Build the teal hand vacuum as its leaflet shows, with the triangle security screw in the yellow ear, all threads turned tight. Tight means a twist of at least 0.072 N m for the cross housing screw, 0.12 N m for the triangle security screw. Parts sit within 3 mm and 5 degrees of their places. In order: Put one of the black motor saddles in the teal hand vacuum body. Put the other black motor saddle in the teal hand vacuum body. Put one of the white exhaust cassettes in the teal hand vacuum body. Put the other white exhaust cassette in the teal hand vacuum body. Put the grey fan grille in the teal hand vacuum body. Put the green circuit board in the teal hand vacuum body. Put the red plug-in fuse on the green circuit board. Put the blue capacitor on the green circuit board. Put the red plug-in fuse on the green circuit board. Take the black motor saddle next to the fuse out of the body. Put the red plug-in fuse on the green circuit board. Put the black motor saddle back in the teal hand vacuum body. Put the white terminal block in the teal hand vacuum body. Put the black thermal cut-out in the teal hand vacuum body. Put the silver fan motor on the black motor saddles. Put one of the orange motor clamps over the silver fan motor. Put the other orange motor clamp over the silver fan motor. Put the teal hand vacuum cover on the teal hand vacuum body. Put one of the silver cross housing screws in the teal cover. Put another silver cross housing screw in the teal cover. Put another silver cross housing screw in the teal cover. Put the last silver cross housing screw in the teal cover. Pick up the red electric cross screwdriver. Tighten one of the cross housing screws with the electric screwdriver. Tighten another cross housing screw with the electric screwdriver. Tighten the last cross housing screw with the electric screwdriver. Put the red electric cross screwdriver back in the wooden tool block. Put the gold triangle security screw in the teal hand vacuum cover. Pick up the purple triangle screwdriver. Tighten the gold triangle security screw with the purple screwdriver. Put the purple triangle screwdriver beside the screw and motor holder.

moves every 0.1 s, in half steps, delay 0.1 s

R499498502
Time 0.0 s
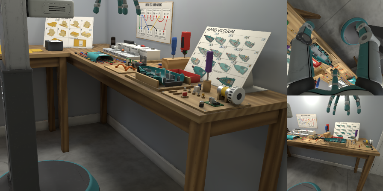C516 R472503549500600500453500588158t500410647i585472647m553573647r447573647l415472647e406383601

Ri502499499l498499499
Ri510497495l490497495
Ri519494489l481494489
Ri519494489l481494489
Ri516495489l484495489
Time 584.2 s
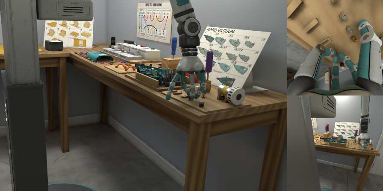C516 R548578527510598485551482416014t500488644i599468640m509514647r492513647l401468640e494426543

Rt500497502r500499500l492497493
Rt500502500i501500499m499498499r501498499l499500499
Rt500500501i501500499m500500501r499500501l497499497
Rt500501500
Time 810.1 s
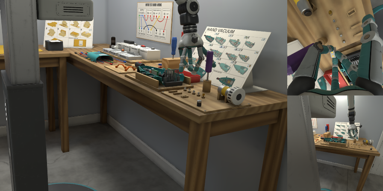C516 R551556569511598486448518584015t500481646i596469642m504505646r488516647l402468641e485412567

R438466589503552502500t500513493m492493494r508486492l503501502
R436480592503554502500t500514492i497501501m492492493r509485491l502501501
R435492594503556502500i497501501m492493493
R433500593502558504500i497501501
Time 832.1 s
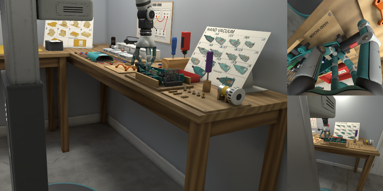C516 R504569632503600496587500549011t500486646i589471645m508511647r492511647l411471645e469415604

hold
hold
R499500497
R499502497
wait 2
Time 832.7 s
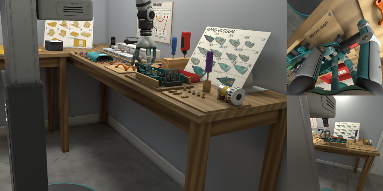C516 R504570632502600496587500549011t500486646i589471645m508511647r492511647l411471645e469415604

hold
Rt500504498m498497498r503497498
Rt500501500m500499500r500499500
Rt500499500m500501500r500501500
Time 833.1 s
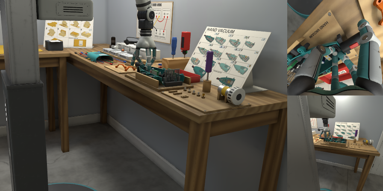C516 R504569632502600496587500549012t500486647i589471645m508511647r492511647l411471645e469415604

Rm500501500r499501500
Rt500499499m500501499
Rt500499499m501501499r499501499
Rt500496500m502503500r498503500
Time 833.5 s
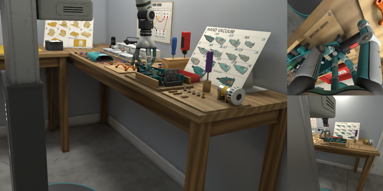C516 R504569632503600496587500549015t500484646i589471645m509512647r491513647l411471645e469415604

hold
Rt500498500i508497496m502503500l492497496
Ri513496492m501501500r499501500l487496492
R499494497i513496492l483494489
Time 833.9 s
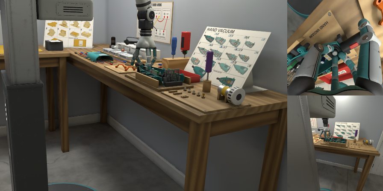C516 R504569632503600496587500549021t500481646i595469642m510515646r489515647l405469643e469415604

R499482497502500501500i512496492l488496492
R498476496503500502500i510497493l491497493
R499478494505500503500i508497493l493498495
R500486496507500504500i506498495l494498495
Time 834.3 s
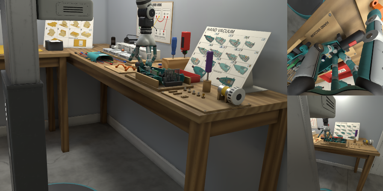C516 R504566632501600498587500549022t500481646i608465634m511515647r489515647l392465633e468412602

hold
Ri503499497l498499498
R498498499
hold
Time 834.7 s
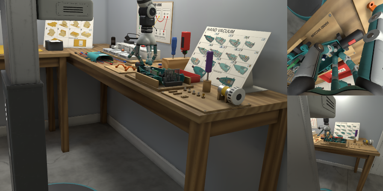C516 R504565632500600500587500549022t500481646i611464631m511515647r489515647l388464630e469412601

hold
Rt500508501i508497492m495493500r505493500l500500499
Ri508497492
hold
Ri502499497
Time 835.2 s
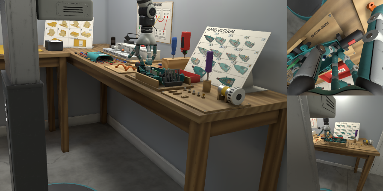C516 R504565632500600500587500549010t500488647i614463628m507510647r492511647l388464630e469412601

Rr502498499
Ri501500498
Ri504499496
hold
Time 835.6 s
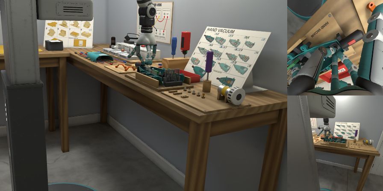C516 R504565632500600500587500549006t500489647i612463630m507508647r493509647l388464629e469412601

hold
R499502497i501500499
R499506497
R499508497
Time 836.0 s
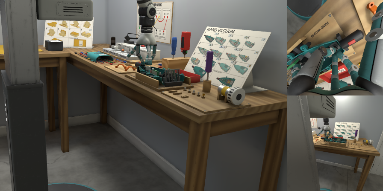C516 R504566632500600500587500549006t500489647i616462626m507508647r493509647l388464629e469412601

R499508497i500500499
R498508496
R498508496
R498508496i504499496
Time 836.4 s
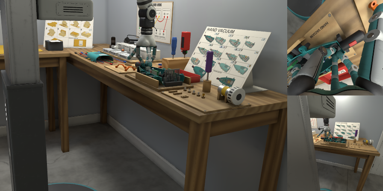C516 R504568632500600500587500549006t500489647i612464629m507508647r493508647l388464629e470414602

R498510496t500501499r503500500
R496514495m497500500
R496518495t500502498i502499498m497500499r504500500
R496518495m495500499r504500500
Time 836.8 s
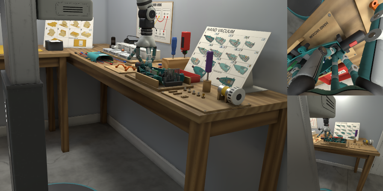C516 R504568632500600501587499549005t500489647i616463626m507508647r494508647l388464629e470414602

Rt500503499r505500500
Ri499500500m494501499r505501500
hold
hold
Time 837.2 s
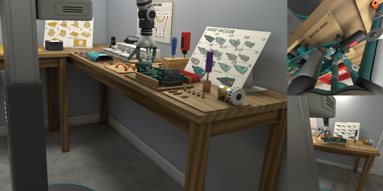C516 R504568632501600501587499549005t500489647i615463627m507508647r494508647l388464629e470414602

R496506495t500501500i498501501m499500500r500501500
R498496496t500501500i501500500m499500500r501500500
R499488497t500499500m500500499r500499500
R499478497r500500499
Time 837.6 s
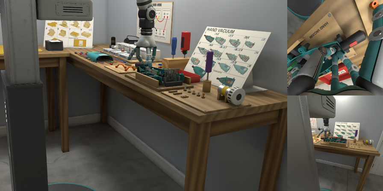C516 R504568632500600500587500549006t500490647i614463628m507508647r493509647l388464629e469413602

R501466491500498500500t500498500m501501500r500501500
R507456485500494500500t500495500i499500501m502504500r498504499
R520448472500490500500t500492500i499500501m504507500r496507500
R530446455500486500500t500490500i498500501m505509500r494509500l500500501
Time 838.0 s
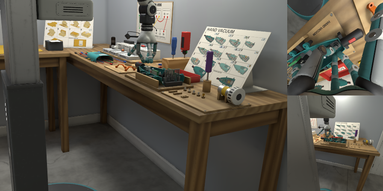C516 R505560630500600500586500552010t500486647i614463628m508510647r492510647l388464629e467407597

R543444437500480500500t500489500m506510500r493510500l501500501
R553444425500474500500t500488500m507510500r493510500l500500501
R561448416500470500500t500488500m507510500r493510500
R565452411500468500500t500488500i501500500m508510500r493510500l499500499
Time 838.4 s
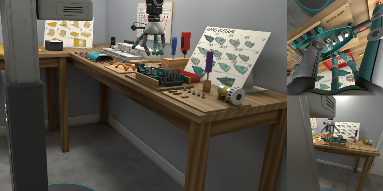C516 R515548617500600501576500565036t500473647i612463629m515520646r485520646l388463629e467400584

R567456407498466499500t500488500m508510500r493511500
R567460407498464499500t500489500m508510500r493511500
R568464405498462499500t500489500m507511500r492511500
R570466405498462499500t500489500m507510500r492510500l498499498
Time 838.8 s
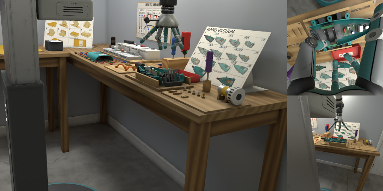C516 R530539597500600501556499583064t500459647i614463628m524532646r477532646l391465632e469398573

R570470405498462499500t500491500m506509500r494508500l498499498
R568476405498460499500r496505500
R569480404500460500500l496499496
R570482405500460500500
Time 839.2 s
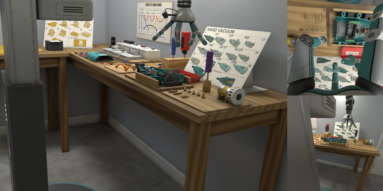C516 R546533576500600501529500596086t500449647i613463629m530541646r470541646l391465633e474400563

R570486405498460499500
R569492404498460499500l498499498
R570500402498460499500
R570506402498462499500
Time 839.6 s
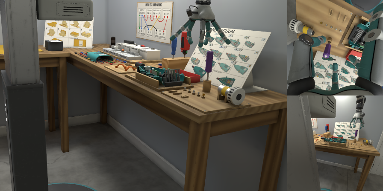C516 R562531555499600501499499600087t500449647i613463629m530542646r470542646l391465633e482407554

R568516405498464499500l496499496
R567526410499466497500
R561540416501468498500
R552552427501472498500
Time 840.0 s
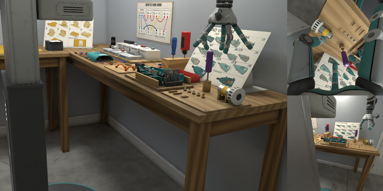C516 R577536535499600500472499596087t500449647i613463629m530542646r470542646l391465633e492422544

R539562444498476499500
R529564461498480499500
R516560477499486497500
R508554486499490497500
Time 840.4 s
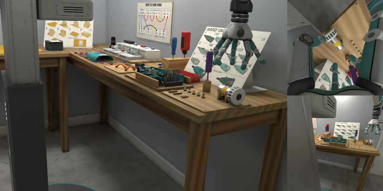C516 R585550523499600501456499590087t500448647i613463629m530542646r470542646l391465633e499438539

R503542495499492497500
R500530500498494499500
R497514501
hold
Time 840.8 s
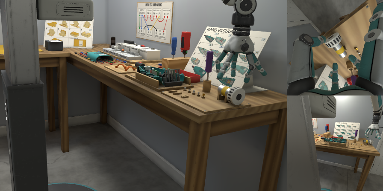C516 R586558522499600500451500587087t500449647i613463629m530542646r470542646l391465633e500444539

hold
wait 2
R498498503
R497498505
R495496504
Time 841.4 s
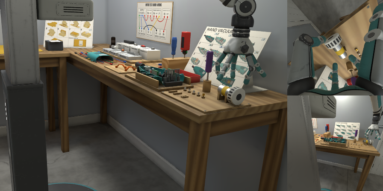C516 R587559522500600500451500587087t500449647i613463629m530542646r470542646l391465633e500444539

hold
hold
hold
Rt500478500i501500499m500499500l499500499
R497498501t500480501i490503508l511503508
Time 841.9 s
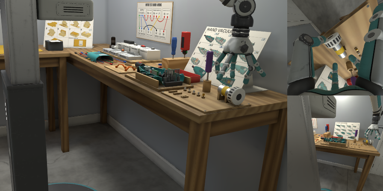C516 R586558522500600500451500587087t500448647i613463629m530542646r470542646l391465633e500443539

Rt500469496i486505511l510503508
Rt500468490i481506514l520506513
Rt500471490i482506511
Rt500480492l512504506
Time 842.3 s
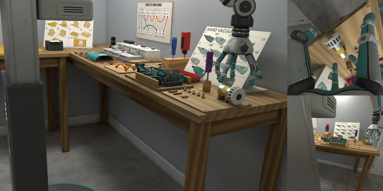C516 R586558522500600500451500587112t500411642i595469643m531541646r470542646l406469644e500443539

Rt500488495l507502503
Rt500490496l505502502
Rt500491496i504499498l508503502
Rt500491495l508503502
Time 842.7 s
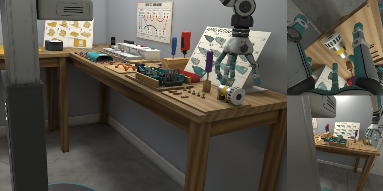C516 R586558522500600500451500587124t500393635i582473650m531541646r470542646l416473649e500443539

Rt500491495l508503502
Rt500492494l508503501
Rt500492494l509503501
Rt500495495l508502501
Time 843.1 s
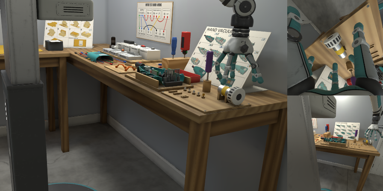C516 R586558522500600500451500587131t500382629i582473650m531541646r470542646l427476651e500443539

Rt500500498l508502500
Rt500501500l508502500
Rl507502499
Rt500516512i519494489m500501500l480494495
